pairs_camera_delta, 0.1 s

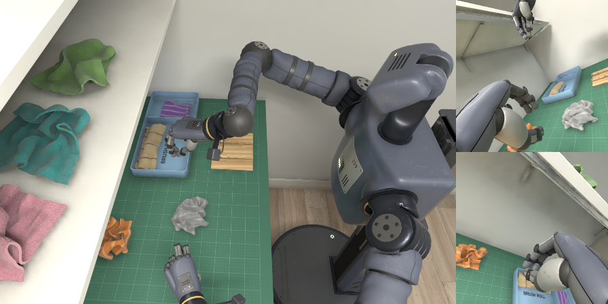R -138 1 884, -33 55 77, -89 -44 -7, 0, tips 16 43 123, 23 53 125, 6 54 124, -10 42 59, -22 41 54. L -114 292 887, -17 -1 99, 35 93 7, 29, tips 15 -25 124, 23 -69 125, 7 -70 125, -10 -40 66, -22 -39 59. Base. Camera 1840, 0 -63 -78

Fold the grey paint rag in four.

R: position x=-1 y=-1 z=+1 rotation rx=+0.0 ry=+3.9 rz=+3.3 thumb thumb_x=+0 thumb_y=+5 thumb_z=-2 index index_x=-1 index_y=-2 index_z=-1 middle middle_x=+0 middle_y=-2 middle_z=-1 ring ring_x=+0 ring_y=+1 ring_z=-1 little little_x=+1 little_y=+0 little_z=-2 | L: position x=+0 y=+0 z=+0 grip=+1 thumb thumb_x=+0 thumb_y=+0 thumb_z=+0 ring ring_x=+0 ring_y=+0 ring_z=+0 little little_x=+0 little_y=+0 little_z=+0 | base forward=+0 left=+0 turn_left=+0.0
